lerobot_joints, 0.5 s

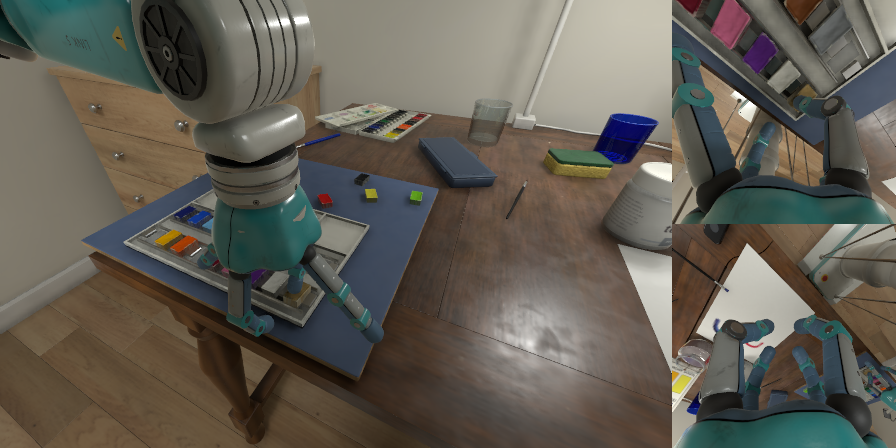R joints 71 77 -59 134 97 -90 -18, 336 -271 209, 0 1 -100, 0 100 1, 34, tips 0 -24 123, 24 0 123, 0 24 123, -24 0 123. L joints 57 51 -77 133 -118 86 95, 287 178 37, 0 -1 -100, 100 4 0, 33, tips 0 23 123, 96 0 109, 0 -24 123, -96 0 109. Torso joints 420. Base. Head 29 37. Camera 153 42 267, 70 39 -60, 48 -88 0
{"right_j1.pos": 70.9, "right_j2.pos": 77.3, "right_j3.pos": -58.5, "right_j4.pos": 133.8, "right_j5.pos": 96.8, "right_j6.pos": -89.7, "right_j7.pos": -17.5, "right_grip.pos": 27, "right_thumb_x.pos": 0.0, "right_thumb_y.pos": -23.5, "right_thumb_z.pos": 123.3, "right_index_x.pos": 23.7, "right_index_y.pos": 0.0, "right_index_z.pos": 123.3, "right_middle_x.pos": 0.0, "right_middle_y.pos": 23.7, "right_middle_z.pos": 123.2, "right_ring_x.pos": -23.6, "right_ring_y.pos": 0.0, "right_ring_z.pos": 123.3, "left_j1.pos": 56.6, "left_j2.pos": 51.2, "left_j3.pos": -76.8, "left_j4.pos": 133.0, "left_j5.pos": -117.8, "left_j6.pos": 85.9, "left_j7.pos": 95.4, "left_grip.pos": 26, "left_thumb_x.pos": 0.0, "left_thumb_y.pos": 23.1, "left_thumb_z.pos": 123.1, "left_index_x.pos": 96.0, "left_index_y.pos": 0.0, "left_index_z.pos": 108.6, "left_middle_x.pos": 0.0, "left_middle_y.pos": -23.6, "left_middle_z.pos": 123.1, "left_ring_x.pos": -96.1, "left_ring_y.pos": 0.0, "left_ring_z.pos": 108.7, "t1.pos": 419.8, "forward.pos": 0.0, "left.pos": 0.0, "turn_left.pos": 0.0, "pan.pos": 29.0, "tilt.pos": 36.6}

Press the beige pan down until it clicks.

{"right_j1.pos": 71.0, "right_j2.pos": 77.1, "right_j3.pos": -58.5, "right_j4.pos": 133.6, "right_j5.pos": 96.8, "right_j6.pos": -89.8, "right_j7.pos": -17.5, "right_grip.pos": 27, "right_thumb_x.pos": 0.0, "right_thumb_y.pos": -23.7, "right_thumb_z.pos": 123.0, "right_index_x.pos": 24.0, "right_index_y.pos": 0.0, "right_index_z.pos": 123.5, "right_middle_x.pos": 0.0, "right_middle_y.pos": 24.0, "right_middle_z.pos": 123.5, "right_ring_x.pos": -24.0, "right_ring_y.pos": 0.0, "right_ring_z.pos": 123.5, "left_j1.pos": 55.0, "left_j2.pos": 50.7, "left_j3.pos": -78.0, "left_j4.pos": 131.3, "left_j5.pos": -119.9, "left_j6.pos": 84.6, "left_j7.pos": 94.4, "left_grip.pos": 29, "left_thumb_x.pos": 0.0, "left_thumb_y.pos": 26.0, "left_thumb_z.pos": 124.6, "left_index_x.pos": 96.1, "left_index_y.pos": 0.0, "left_index_z.pos": 108.5, "left_middle_x.pos": 0.0, "left_middle_y.pos": -23.7, "left_middle_z.pos": 123.1, "left_ring_x.pos": -95.7, "left_ring_y.pos": 0.0, "left_ring_z.pos": 108.9, "t1.pos": 419.2, "forward.pos": -0.2, "left.pos": 0.1, "turn_left.pos": 0.0, "pan.pos": 29.1, "tilt.pos": 36.5}
